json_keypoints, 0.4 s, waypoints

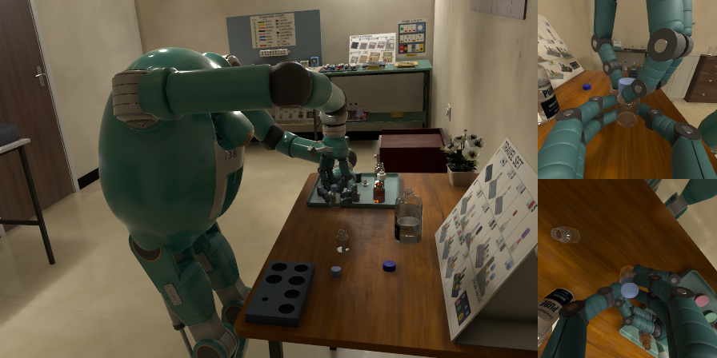R 390 91 120, -1 1 -100, -77 64 2, 13, tips 0 -15 144, 12 16 146, -12 14 146. L 386 100 82, 4 -99 -16, -100 -4 0, 24, tips 0 21 145, 12 -21 146, -12 -20 146. Base. Camera 627 -1092 587, -32 88 -34, 95 31 -8
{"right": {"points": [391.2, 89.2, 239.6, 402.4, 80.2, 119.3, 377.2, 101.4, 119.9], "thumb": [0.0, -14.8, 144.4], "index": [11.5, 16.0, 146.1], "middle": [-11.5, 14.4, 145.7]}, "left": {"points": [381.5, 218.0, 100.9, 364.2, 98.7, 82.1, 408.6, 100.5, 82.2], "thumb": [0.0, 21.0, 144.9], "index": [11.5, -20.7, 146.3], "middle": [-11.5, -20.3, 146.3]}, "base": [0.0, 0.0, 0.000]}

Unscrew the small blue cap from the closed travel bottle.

{"right": {"points": [391.7, 92.4, 239.7, 399.3, 94.1, 119.5, 379.6, 90.9, 119.9], "thumb": [0.0, 10.2, 131.4], "index": [11.5, -6.3, 136.1], "middle": [-11.5, -5.3, 136.8]}, "left": {"points": [382.0, 218.4, 100.9, 372.1, 99.4, 82.1, 401.5, 100.6, 82.1], "thumb": [0.0, -8.4, 130.8], "index": [11.5, 1.2, 137.7], "middle": [-11.5, 1.1, 137.8]}, "base": [-0.2, 0.0, 0.000]}
